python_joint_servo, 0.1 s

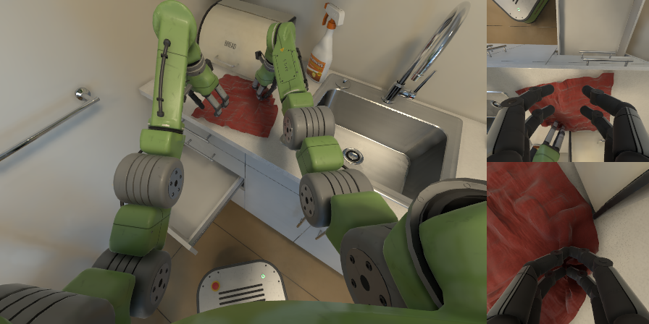R joints 3 53 26 27 150 111 -151, 762 -208 936, 28 9 -96, 38 -92 3, 0, tips 19 -2 147, 18 6 148, -18 4 147, -18 -11 147. L joints -18 26 75 24 67 -147 -54, 605 -2 1039, 17 -17 -97, 71 71 0, 42, tips 18 29 147, 18 -29 147, -18 -29 146, -18 29 147. Torso joints 634. Camera 104 -13 1467, 53 -9 -84, -17 -98 0
right.servo_j([0.052, 0.930, 0.459, 0.480, 2.617, 1.933, -2.633])
right.gripper.move(0.000)
right.move_thumb(0.019, -0.002, 0.147)
right.move_index(0.018, 0.006, 0.148)
right.move_middle(-0.018, 0.004, 0.147)
right.move_ring(-0.018, -0.011, 0.147)
left.servo_j([-0.314, 0.456, 1.309, 0.426, 1.163, -2.574, -0.943])
left.gripper.move(0.042)
left.move_thumb(0.018, 0.029, 0.147)
left.move_index(0.018, -0.029, 0.147)
left.move_middle(-0.018, -0.029, 0.146)
left.move_ring(-0.018, 0.029, 0.147)
torso.move(0.634)

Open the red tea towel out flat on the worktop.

right.servo_j([0.083, 0.980, 0.398, 0.455, 2.672, 1.890, -2.638])
right.move_thumb(0.018, 0.031, 0.122)
right.move_index(0.018, -0.043, 0.106)
right.move_middle(-0.018, -0.042, 0.107)
right.move_ring(-0.018, 0.036, 0.110)
left.servo_j([-0.314, 0.458, 1.308, 0.424, 1.163, -2.574, -0.944])
left.move_ring(-0.018, 0.029, 0.146)
